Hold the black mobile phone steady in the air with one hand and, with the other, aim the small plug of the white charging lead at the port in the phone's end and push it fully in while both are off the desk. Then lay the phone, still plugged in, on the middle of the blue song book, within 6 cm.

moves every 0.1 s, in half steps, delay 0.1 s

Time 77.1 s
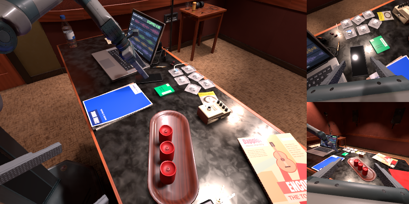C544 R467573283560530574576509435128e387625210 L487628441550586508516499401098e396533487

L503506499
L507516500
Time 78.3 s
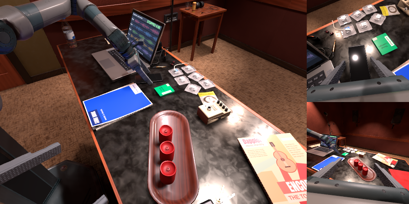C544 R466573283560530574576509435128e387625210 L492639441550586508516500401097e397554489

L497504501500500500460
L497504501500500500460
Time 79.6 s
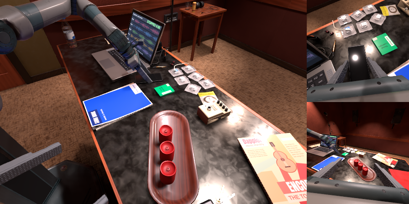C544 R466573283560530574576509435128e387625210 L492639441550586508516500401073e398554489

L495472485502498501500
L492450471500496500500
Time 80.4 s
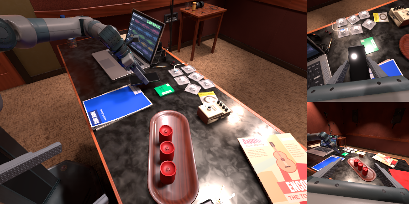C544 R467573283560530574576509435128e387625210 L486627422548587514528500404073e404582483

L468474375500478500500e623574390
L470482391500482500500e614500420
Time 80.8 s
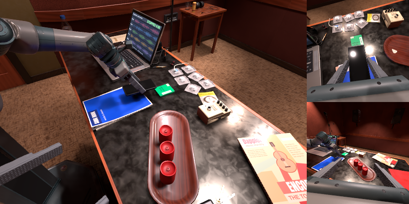C544 R467574282560530574576509435128e387625210 L482623402546586520539501408073e424597464

L476500420497486501500e592416453
L474504416499486502500e594418438
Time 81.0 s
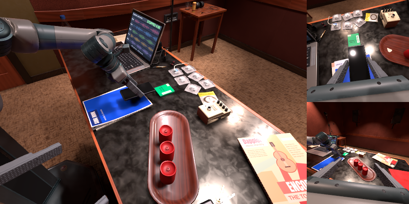C544 R467573283560530574576509435128e387625210 L480623395546586522543500410073e432591461

L472508411499484502500e595424420
L470512400499482502500e600428397
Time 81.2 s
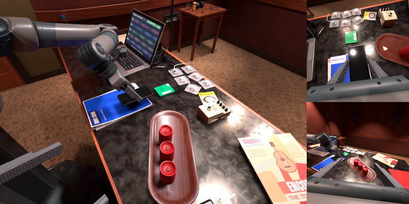C544 R467573283560530574576509435128e387625210 L478624388544586524547500412073e440584456

L466516382500480500500e607430366
L463518368500478500500e606436337
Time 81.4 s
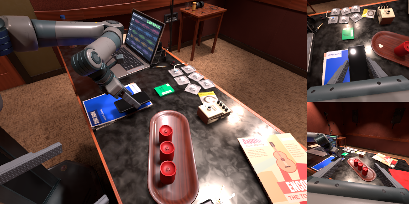C544 R467574283560530574576509435128e387625210 L476626379543587526552500415073e449577448

R497498498 L462518362500476500500e592450322
L462524374500476500500e569466336
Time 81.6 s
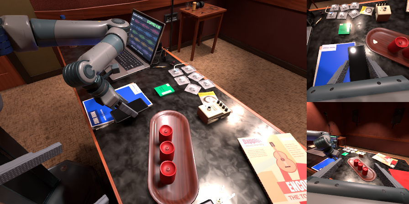C544 R467573283560530574576509435128e387625210 L473627368541586529557501418073e459572435

L467532396500480500500e548472363
L475540422498486499500e530472392
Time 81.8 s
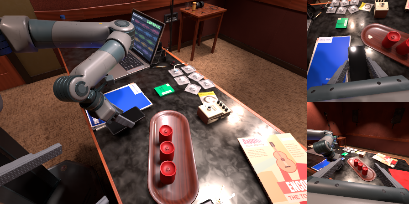C544 R467574282560530574576509435128e387625210 L470630356539586533563501423073e465568419

L483544447497490501500e518476424
L488540465497494501500e511482448
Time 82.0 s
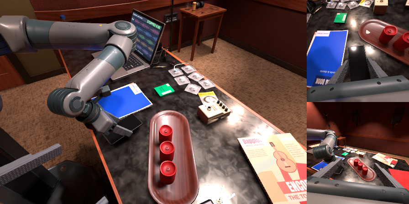C544 R466574282560530574576509435128e387625210 L468634350538586534567501425073e469566408

L493532481e506486471
L495522492e504482481
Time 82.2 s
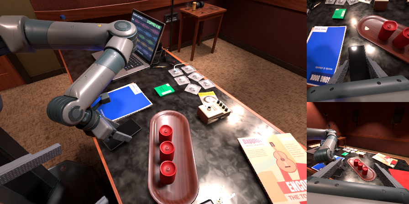C544 R466573282560530574576509435128e387625210 L467637347537586535568501427073e470564403

L497512498e503478490
L497504501e501484494
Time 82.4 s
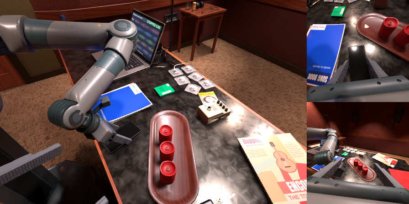C544 R466574282560530574576509435128e387625210 L467639346537586534568500427073e470563401

Le500494496
hold
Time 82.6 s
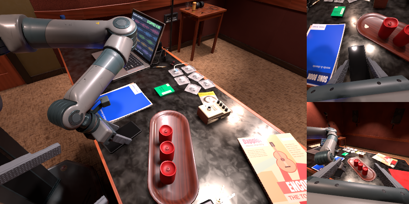C544 R466573282560530574576509435128e387625210 L467639346537586534568500427073e470560400

hold
hold
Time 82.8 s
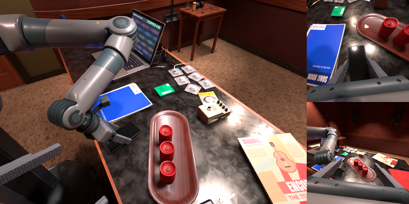C544 R466574282560530574576509435128e387625210 L467639346537586534568500427073e470560400

hold
L497504501500500500523
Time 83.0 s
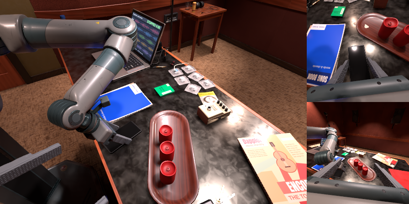C544 R466574282560530574576509435128e387625210 L467639346537586534568500427073e470560400

hold
hold
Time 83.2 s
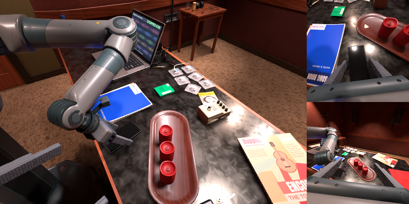C544 R466574282560530574576509435128e387625210 L467639346537586534568500427096e470560400

hold
L497502505
L497498505e501488503
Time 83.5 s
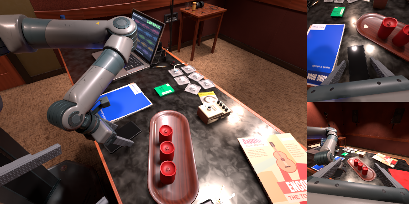C544 R466574282560530574576509435128e387625210 L467639346537586535568500427096e471560400

Re500500500 L499482509e501460503
Re500500500 L503456514e499438509
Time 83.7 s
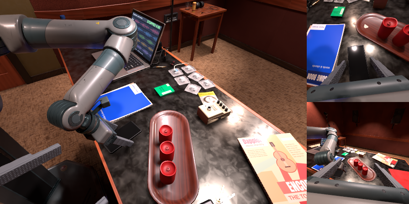C544 R466574282560530574576509435128e387625210 L467639346537586535568500427096e470560400

L512434523499498502496e496434530
L521424543496492502500e488436558
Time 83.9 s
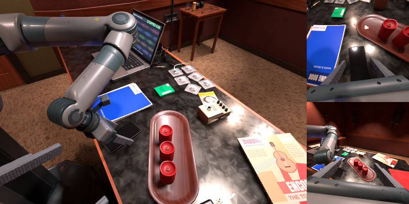C544 R467574282560530574576509435128e387625210 L467637347537586534568500427096e471555400

L536430568496486502489
R498500503 L552442595493478503500
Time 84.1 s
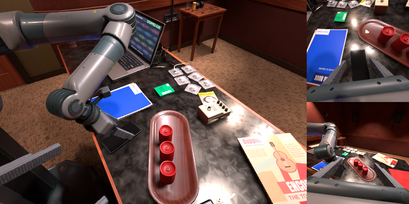C544 R466574282560530574576509435128e387625210 L469630350536587535569500428092e470549404

R496508514497500501500 L562454614492474502493
R496522530493502503500 L567458625491470504500
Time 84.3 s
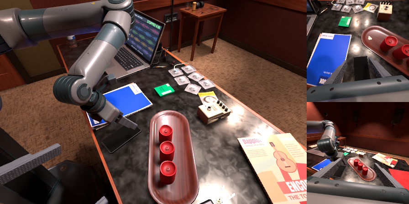C544 R466574282560530574576509435128e386625210 L474624359532588535574499433078e466544420

R492540551489502507493 L569460626491470504493e443482629
R488560570484504511500 L570462624491470504500e440484618
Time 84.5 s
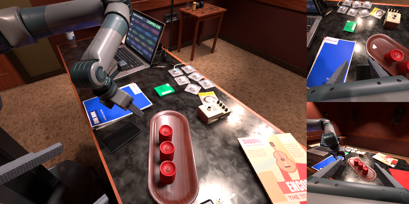C544 R466575284560531574576508435128e387625210 L479621367529589535579499438078e463543427

R485572582482504515496 L569468626492472502493e441488602
R484580588480504514500 L569476626492472502500
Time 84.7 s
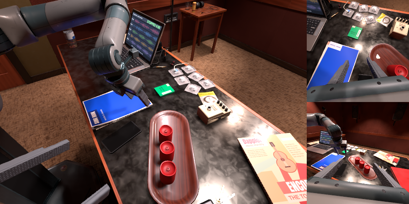C544 R466580290560536572575508434121e389626213 L485618378524591535584498446071e458542437

R483582590479504515496 L571488627492472502492
R482582592479504515500 L571500627492470502500
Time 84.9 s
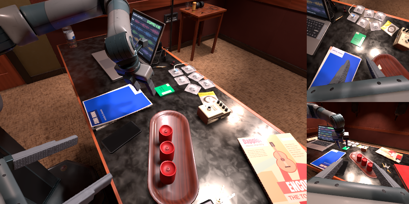C544 R465587297559543568573507432117e391627217 L491616389521592534588498453064e453541446

R485580591479504515495 L572506628492470502492
R483580590479504515500 L572510628492470502500
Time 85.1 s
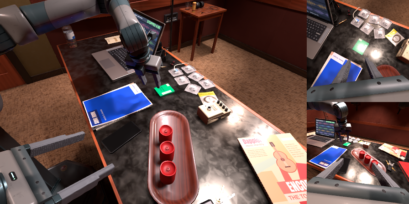C544 R463594305558550565572506431113e394629222 L498615400516593533592497461056e448542453

R483580590477504514496e532518582 L572510628492472502492e475510529
R481580589477504514500e529518588 L572508628492472502500
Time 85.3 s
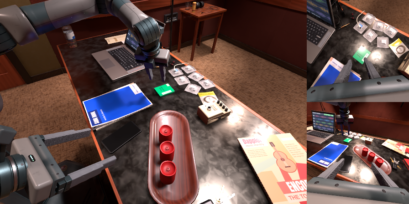C544 R462601313556556561571505430108e397630228 L504617411512594532595498470048e445544457

R482580587479504515496e526514584 L572506625492472502492
R483578586480504514500e535494558 L572508625492470502500
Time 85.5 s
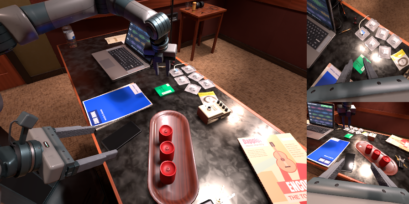C544 R461610323554564555570503428100e401633240 L512618425507595529598498480032e442545460

R484570577483504513500e537482539 L570508620495472501494
R488554558485502510500e539472517 L566508610495474501500
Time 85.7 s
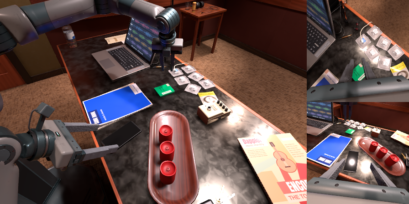C544 R460616329552568551569502428100e402633243 L517619434504596528599499487032e442545460

R490536536e529474506 L554504589497480501500
R492516516495500504500e520482498 L536502559498486499500
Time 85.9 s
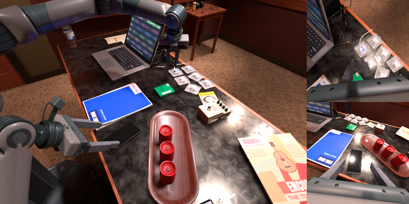C544 R459621336550573547568500427100e405630245 L523619444501597526600500496026e443546459

L517498529
L506498509501498498500
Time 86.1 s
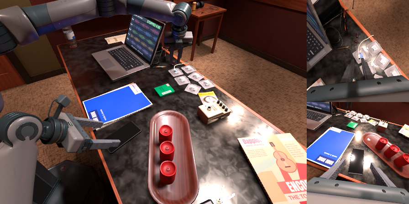C544 R458624338550574545568500427100e407628245 L527620451499597524600501501026e445547457

hold
L498498499
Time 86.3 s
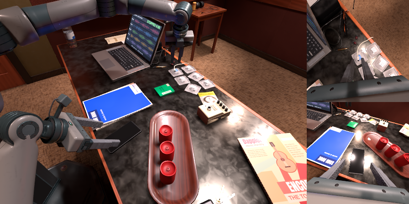C544 R458624338549575545568500427100e408628245 L528620453499597524600500502026e445547457

hold
R498498499
hold
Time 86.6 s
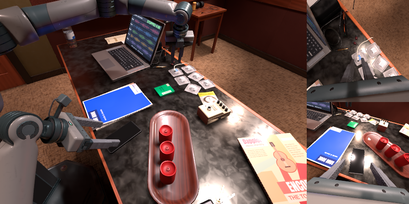C544 R458624338549575545568500427100e408628245 L528620453499597525600500502026e446547456

hold
R497496498 L498496496
R495496497
L498496496
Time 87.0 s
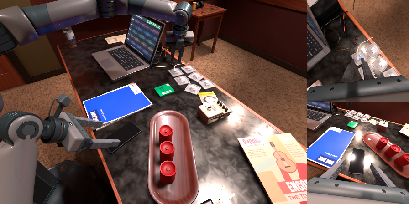C544 R458624338549575545568500427100e408628245 L528620453500597525600500502026e446547456

hold
hold
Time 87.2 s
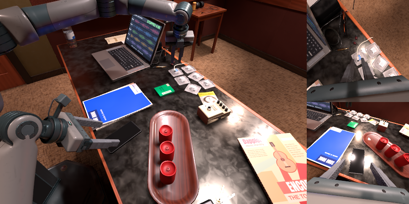C544 R458623338549574545568500427100e408628245 L528620452499597525600500502026e446547456

R502506504 L496504500
R510516511 L496514502
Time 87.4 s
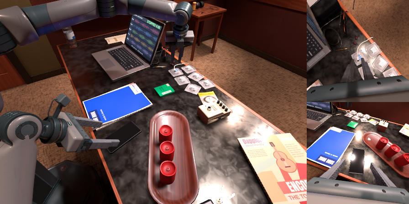C544 R458623338549574545568500427100e408628245 L528620452500597525600500502026e446547456

R522534522 L495532509500498500500
R531548533 L494546513
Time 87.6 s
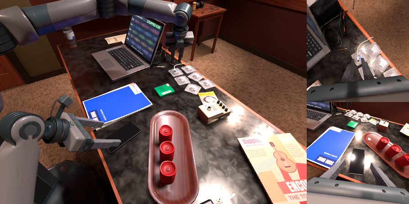C544 R459625339549574545568500427100e408628245 L528622453499597525600500502026e446547456

R537558539 L495554516498498499500
R537558539501500498500 L494554513
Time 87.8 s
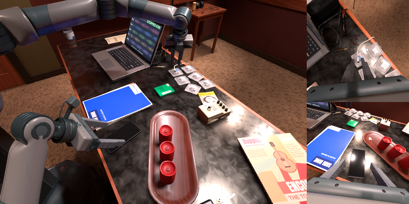C544 R462630342549575545568500427100e407629246 L528626454499597525600500503026e446549456

R527548528 L497544510
R516538517 L495534504
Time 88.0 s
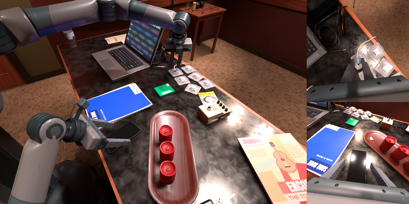C544 R466635345549575545568500427100e406631249 L528631455499597524600500503026e445551457

R508522507 L497520501
R503512502 L496510500
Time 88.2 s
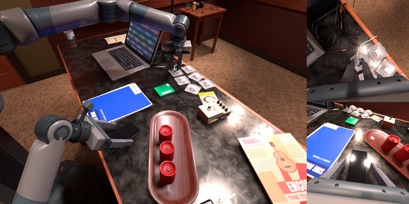C544 R467638347549574546568500427100e405632250 L528634456499597524600500503026e445553457

hold
hold
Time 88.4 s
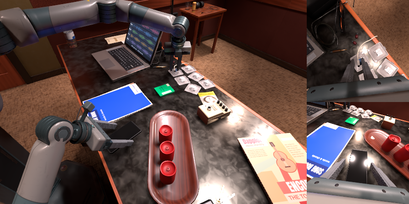C544 R467638347549574546568500427100e405633250 L527635456500597524600500503026e445554457

L500502500
hold
hold
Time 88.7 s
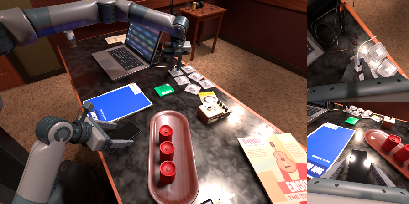C544 R467638347549574546568500427100e405633250 L528635456500597524600500503026e445554457

R500506500500500500460 L498502499500500500474
R502506501500500500460
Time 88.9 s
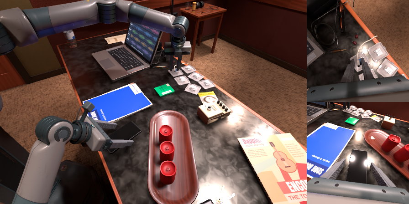C544 R467638347549574546568500427100e405633250 L528635456500597524600500503022e446554457

R500506500500500500460
R498506503499498502490
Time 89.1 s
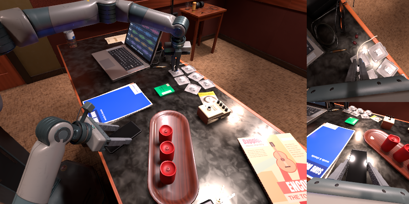C544 R468638347550574546568500427073e404633249 L528635456500597524600500503010e446554457

R498506503499500502490
R498506503499500502490
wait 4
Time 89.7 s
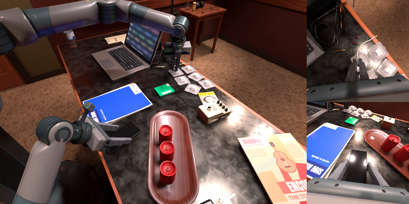C544 R468638347549574546568500427073e405633250 L528635456500597524600500503010e446554457

R499504502 L497500501
R499498502 L497494501
R498482503 L498478499500504500500
R497462505 L495460497500506500500
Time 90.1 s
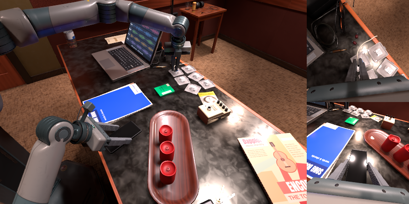C544 R468638347549574546568500427073e405633250 L528635456500597524600500503010e445554457

R493444515 L481446481500514500500
R488440528501498498500 L461444467500520500500
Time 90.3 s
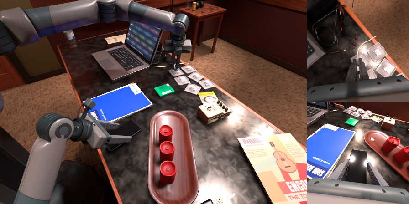C544 R468635348549574546568500427073e406631251 L528632456500597524600500501010e445553458

R483446548 L441452448500530500500
R481454563 L424462436499534502500
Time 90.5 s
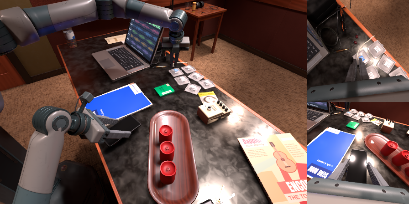C544 R467630350549574546569500427073e409629253 L524627453502597524600499494010e442551460

R479460574500498500500 L416470426499538502500
R479462576500496500500e536468564 L412472421499538502500e460486534
